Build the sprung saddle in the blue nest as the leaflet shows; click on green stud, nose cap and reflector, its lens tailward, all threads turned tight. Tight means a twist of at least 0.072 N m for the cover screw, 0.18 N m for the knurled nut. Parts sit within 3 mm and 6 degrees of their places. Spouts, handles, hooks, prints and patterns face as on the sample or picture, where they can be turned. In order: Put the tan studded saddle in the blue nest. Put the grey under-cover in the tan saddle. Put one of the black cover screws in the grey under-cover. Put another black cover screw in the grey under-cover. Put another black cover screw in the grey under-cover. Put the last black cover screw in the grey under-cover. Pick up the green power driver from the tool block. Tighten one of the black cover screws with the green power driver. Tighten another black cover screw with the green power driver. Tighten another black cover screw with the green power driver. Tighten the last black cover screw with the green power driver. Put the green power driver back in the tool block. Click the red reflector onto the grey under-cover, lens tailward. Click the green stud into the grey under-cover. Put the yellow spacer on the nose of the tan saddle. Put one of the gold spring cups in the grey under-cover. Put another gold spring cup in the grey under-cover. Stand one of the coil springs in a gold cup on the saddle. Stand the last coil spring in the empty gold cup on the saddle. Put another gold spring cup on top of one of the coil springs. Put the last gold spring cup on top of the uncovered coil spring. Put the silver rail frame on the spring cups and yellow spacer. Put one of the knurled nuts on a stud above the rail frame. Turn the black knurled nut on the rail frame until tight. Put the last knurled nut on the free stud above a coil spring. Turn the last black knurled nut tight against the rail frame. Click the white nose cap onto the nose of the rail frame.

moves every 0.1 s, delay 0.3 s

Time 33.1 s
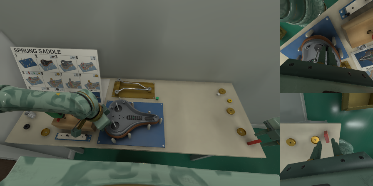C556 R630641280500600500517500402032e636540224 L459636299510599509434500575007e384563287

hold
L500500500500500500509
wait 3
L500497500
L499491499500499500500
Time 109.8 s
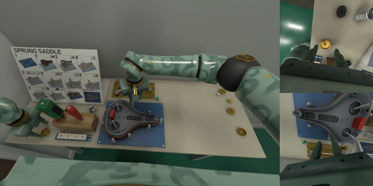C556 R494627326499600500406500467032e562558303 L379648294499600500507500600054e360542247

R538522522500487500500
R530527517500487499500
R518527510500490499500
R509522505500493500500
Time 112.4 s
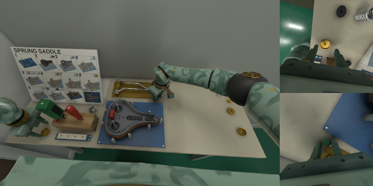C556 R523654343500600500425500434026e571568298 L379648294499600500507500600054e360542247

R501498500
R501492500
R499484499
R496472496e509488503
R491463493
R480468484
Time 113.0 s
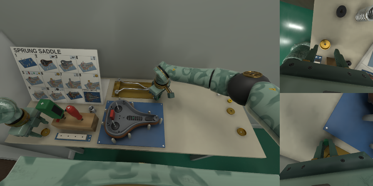C556 R523653343500600500425500434016e572567298 L379648294499600500507500600054e360542247

R468477475
R462485471
R461489470
R462491470
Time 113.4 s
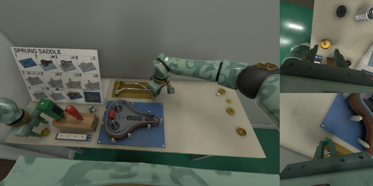C556 R518640339500600501425500434016e575561300 L379648294499600500507500600054e360542247

R461491470
R461491470
R462491470
R462492471
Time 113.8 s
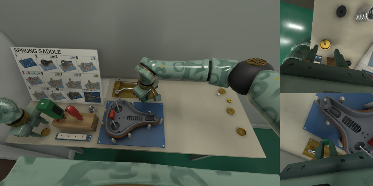C556 R502635327500600501425500434016e568560302 L379648294499600500507500600054e360542247

R465496473
R475504480
R486511488
R494512495
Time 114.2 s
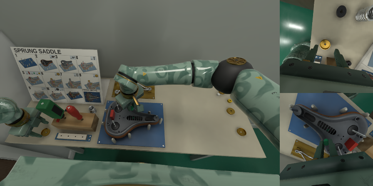C556 R485631314500600501425500434016e555560303 L379648294499600500507500600054e360542247

R498510499500500500500
R500506500
R500503499
hold
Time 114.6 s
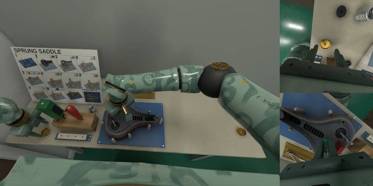C556 R477635308500600500425500434016e548562301 L379648294499600500507500600054e360542247

R500500500
hold
hold
hold
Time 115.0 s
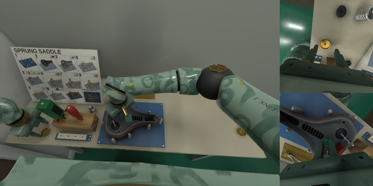C556 R477637308500600500425500434016e548563301 L379648294499600500507500600054e360542247

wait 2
R500504499
R500509499
R500510499
R500509500
R501508500
R501509500
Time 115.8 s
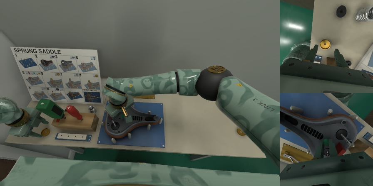C556 R477638308500600500425500434016e547565300 L379648294499600500507500600054e360542247

R501512500
R501514499
hold
hold
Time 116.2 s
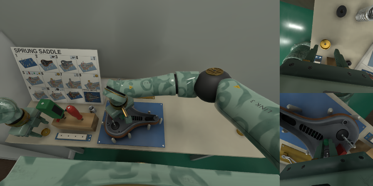C556 R477640309499600501425500434016e547566300 L379648295499600500507500600054e360542247

R501511499
R501509499
R501507499
R501505499
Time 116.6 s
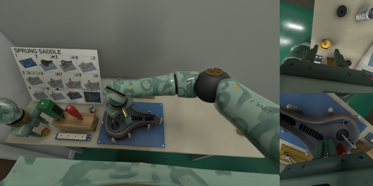C556 R477640309500600501425500434016e546566300 L379648295499600500507500600054e360542247

R501504499
hold
hold
R500500500500500500500
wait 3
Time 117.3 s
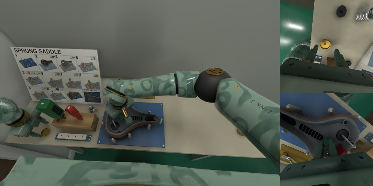C556 R477640308500600501425500434016e547566300 L379648294499600500507500600054e360542247

hold
hold
hold
hold
R500500500500500500510
R500500500500500500508
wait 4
R500498499
R501492499
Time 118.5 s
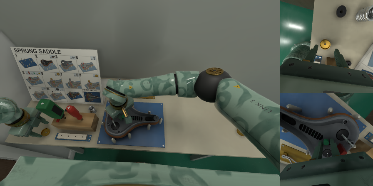C556 R477640308500600501425500434024e547565300 L379648294499600500507500600054e360542247

R504486500500501500515
R515480502
R529479505500501500500
R542489508500502500500
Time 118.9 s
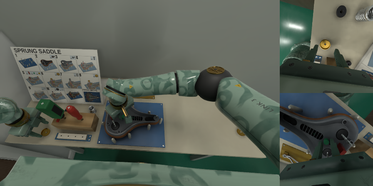C556 R477638308500600501425500434024e547565300 L379648294499600500507500600054e360542247

R549499510
R553504511499502499500
R552505511
R552505510500501500500
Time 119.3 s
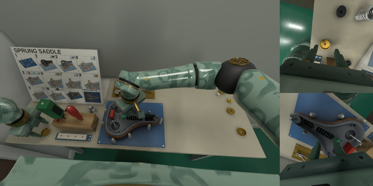C556 R491632311499600501423500436039e559560303 L379648294499600500507500600054e360542247

R553505510500502500500
R553505510500502500500
R553504510500502500500
R552504510
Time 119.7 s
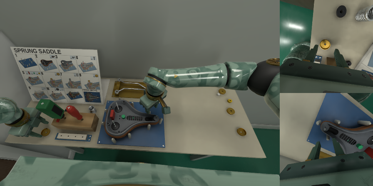C556 R514634316499600501422500438039e580558300 L379648294499600500507500600054e360542247

R552504511500501499500
R553505511500502499500
R553505511500502500500
R552504510500502500500
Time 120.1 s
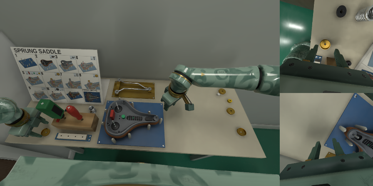C556 R537636320500600500420500439039e597556293 L379648294499600500507500600054e360542247

R552504511
R552504511500502500500
R551505510
R552505510500502500500
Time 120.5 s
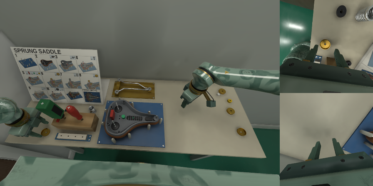C556 R560638325500600500419500442039e610554284 L379648294499600500507500600054e360542247

R553504511
R552504511501501500500
R552504511501502500500
R552504511
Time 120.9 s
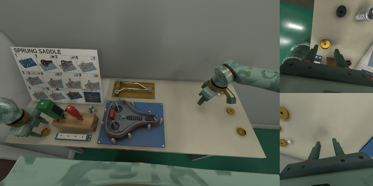C556 R583641330500600500417500444039e618552276 L379648294499600500507500600054e360542247

R551504510500502500500
R551505510
R549505510501501499500
R540505509501501499500
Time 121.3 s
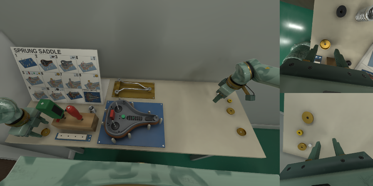C556 R606643334499600500416500446039e620552272 L379648294499600500507500600054e360542247

R529506506501501500500
R517507504
R507508502500501499500
R502507501
